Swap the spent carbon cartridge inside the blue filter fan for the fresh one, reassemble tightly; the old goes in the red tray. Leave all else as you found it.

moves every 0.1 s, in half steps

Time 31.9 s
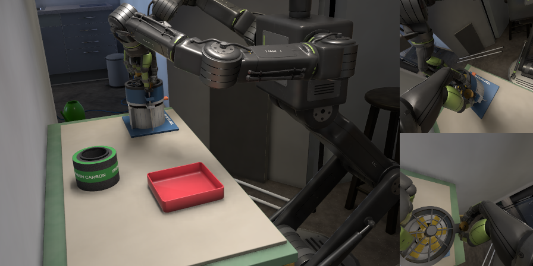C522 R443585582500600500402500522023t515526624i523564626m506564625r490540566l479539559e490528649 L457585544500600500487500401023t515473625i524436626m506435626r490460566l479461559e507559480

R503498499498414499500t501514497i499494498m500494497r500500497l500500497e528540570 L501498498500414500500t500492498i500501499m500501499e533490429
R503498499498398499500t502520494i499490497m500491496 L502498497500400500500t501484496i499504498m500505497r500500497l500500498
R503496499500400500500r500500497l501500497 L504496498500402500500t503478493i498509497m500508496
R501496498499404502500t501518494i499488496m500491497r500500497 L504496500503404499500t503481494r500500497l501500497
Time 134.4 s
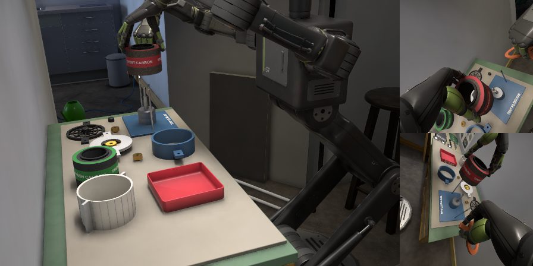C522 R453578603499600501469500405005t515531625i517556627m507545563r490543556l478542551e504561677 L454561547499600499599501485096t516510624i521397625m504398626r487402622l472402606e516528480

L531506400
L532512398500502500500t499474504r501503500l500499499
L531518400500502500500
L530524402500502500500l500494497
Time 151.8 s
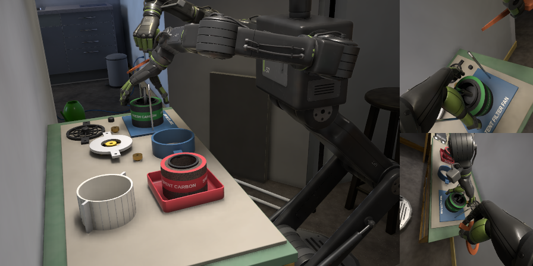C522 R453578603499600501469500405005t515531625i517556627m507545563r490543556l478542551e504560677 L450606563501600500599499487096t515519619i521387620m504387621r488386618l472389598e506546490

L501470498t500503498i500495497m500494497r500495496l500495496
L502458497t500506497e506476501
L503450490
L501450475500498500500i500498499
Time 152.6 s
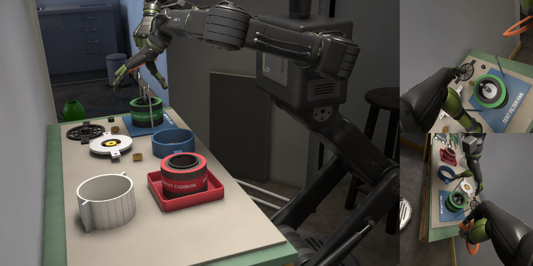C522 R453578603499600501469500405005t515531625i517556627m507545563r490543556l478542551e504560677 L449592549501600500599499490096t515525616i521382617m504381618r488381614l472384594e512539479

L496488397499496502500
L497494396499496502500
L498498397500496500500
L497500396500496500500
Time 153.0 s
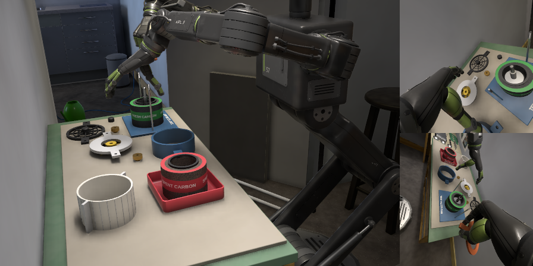C522 R453578603499600501469500405005t515531625i517556627m507545563r490543556l478542551e505560677 L448590527500600500600500492096t515525616i521382617m504381618r488381614l472384594e520540463

L497502396498494499500e540510445
L497506396498494499500e541508450
L497506396499496502500e543510451
L498506394499496502500
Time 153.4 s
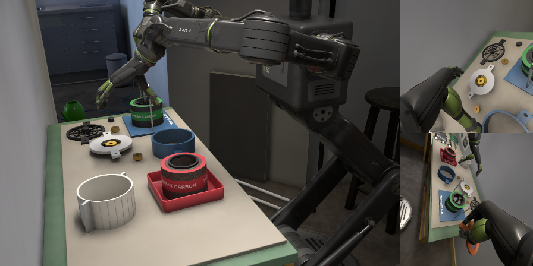C522 R453578603499600501469500405005t515531625i517556627m507545563r490543556l478542551e505560677 L447592505500600500600500496096t515525616i521382617m504381618r488381614l472384594e529543452

L498506394499496502500
L497508396500496500500
L496510397500494500500
L497510396499494502500
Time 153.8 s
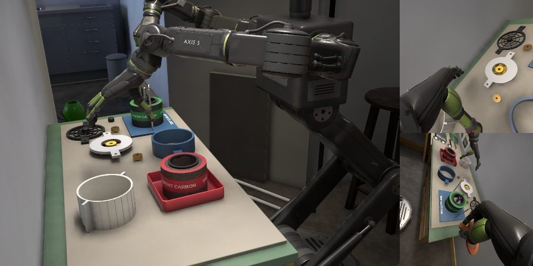C522 R453578603499600501469500405005t515531625i517556627m507545563r490543556l478542551e505560677 L446594482500600500600500499096t515525616i521382617m504381618r488381614l472384594e537548443

L498512397499496502500e530514476
L498512397499496502500
L497512396497494501500
L497512396
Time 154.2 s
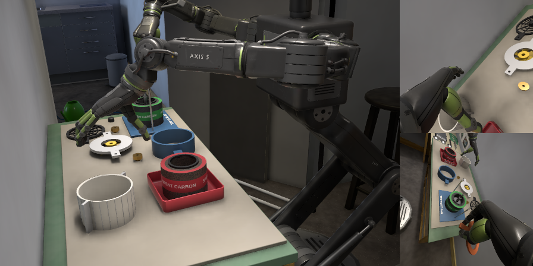C522 R453578603499600501469500405005t515531625i517556627m507545563r490543556l478542551e505560677 L445597460499600499600501503096t515525616i521382617m504381618r488381614l472384594e543551439

L497512398500496500500
L497512403499494502500
L497512410e504510498
L500510430
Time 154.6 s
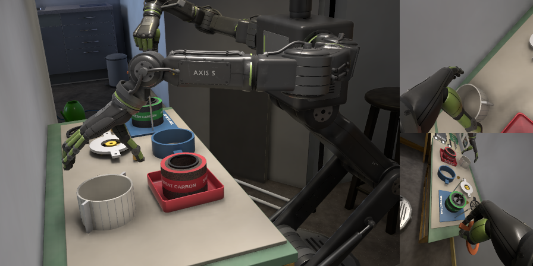C522 R453578603499600501469501405005t515531625i517556627m507545563r490543556l478542551e505560677 L444600439499600499600501506096t515525616i521382617m504381618r488381614l472384594e544555437

L500504453500498500500
L501500479
hold
hold
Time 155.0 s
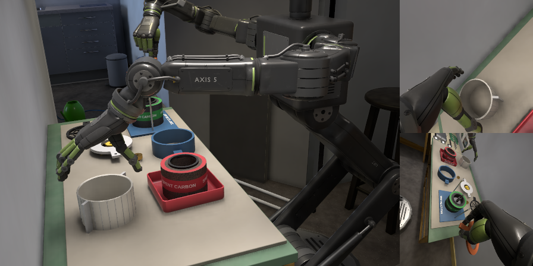C522 R453578603499600501469501405005t515531625i517556627m507545563r490543556l478542551e505560677 L444601433499600499600501506096t515525616i521382617m504381618r488381614l472384594e544556437

hold
L503498499
L503504499
L503516499
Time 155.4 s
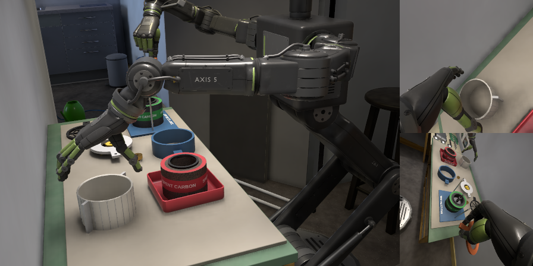C522 R453578603499600501469501405005t515531625i517556627m507545563r490543556l478542551e505560677 L444601433499600499600501506096t515525616i521382617m504381618r488381614l472384594e544556437

L503526499501498498500
L503532499
L501528498t500495503i500506504m500506504r500503503l500505504
L503522499
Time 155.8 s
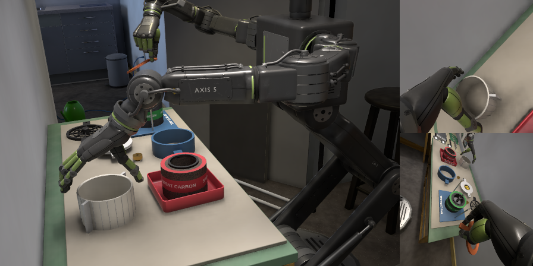C522 R453578603499600501469501405005t515531625i517556627m507545563r490543556l478542551e505560677 L444608432500600499600500507096t515524617i521383618m504382619r488382614l472386595e544559437

L503512499i500506503m500506503r500504503l500505504
Lt500498501i500506503m500506503r500506503l500505504
Lt500498501i500505503m500506503r500506503l500505503
L502498501m500505503r500505503l500506504
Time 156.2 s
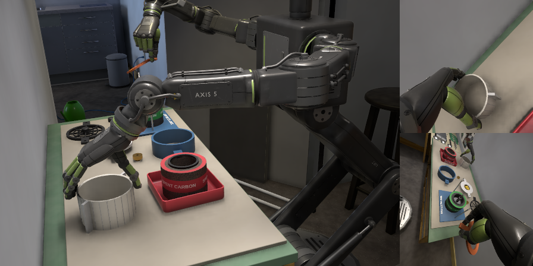C522 R453578603499600501469501405005t515531625i517556627m507545563r490543556l478542551e505560677 L444610432500600499600500507096t515519619i521391622m504391624r488388619l472393600e544560437

Lt500497502i500505503m500505502r500504502l500504503
Lt500495503i500505502m500505501r500504502
Lt500499500i500501500m500505500r500504501l500503502
Lt500494502i500502501m500499500r500507501l500502501
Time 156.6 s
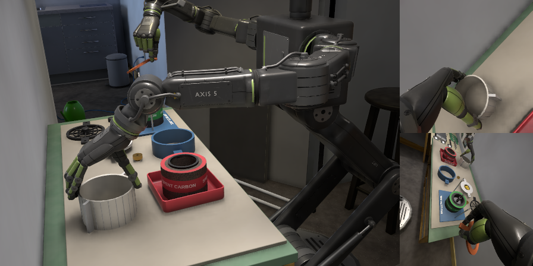C522 R453578603499600501469501405005t515531625i517556627m507545563r490543556l478542551e505560677 L444609432500600499600500507096t515520620i521394624m504396625r488394621l472398604e544560437

Lt500487503i500504501m500499500
Lt500482505i499506502m500502501
L503492499i499509503m500505501
L500480500t500487503i499511504m500507501r500503501
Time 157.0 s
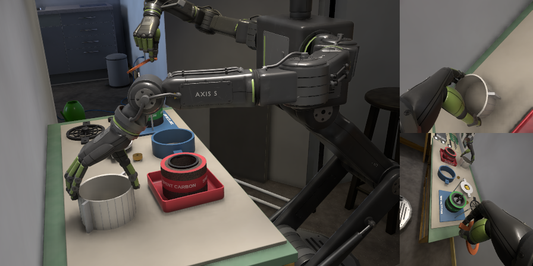C522 R453578603499600501469501405005t515531625i517556627m507545563r490543556l478542551e505560677 L444609432500600499600500507096t515515621i521392623m504394625r488398621l472399604e544560437

L500468500
L502460501
L504466500
hold
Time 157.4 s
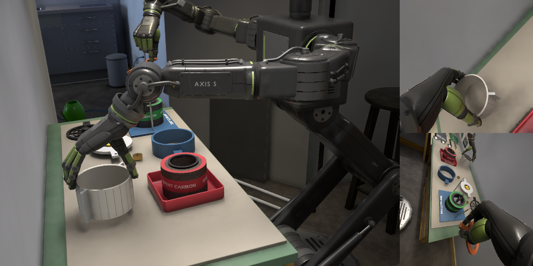C522 R453578603499600501469501405005t515531625i517556627m507545563r490543556l478542551e505560677 L444603432500600499600500507096t516515621i521392623m504394626r488398622l472399604e544557437

L502494501
Lt498488503r500502500
hold
hold
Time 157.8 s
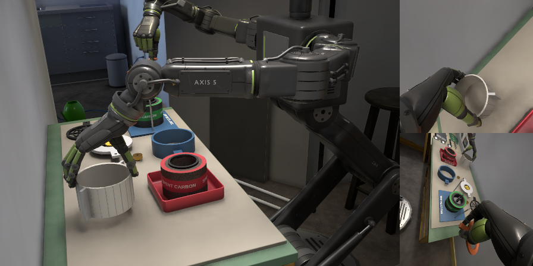C522 R453578603499600501469501405005t515531625i517556627m507545563r490543556l478542551e505560677 L444602432500600499600500507096t515516621i521393624m504394626r487398622l472399604e544557437

hold
hold
L502498501
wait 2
L502486520500502500500e503486502
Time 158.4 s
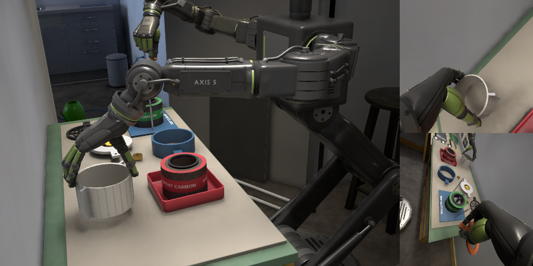C522 R453578603499600501469501405005t515531625i517556627m507545563r490543556l478542551e505560677 L444602433500600499600500507096t515516621i521393624m504394626r487398622l472399604e543557437

L505474542
L505460566500502500500
L507454583502504501500
L507446595502506501500
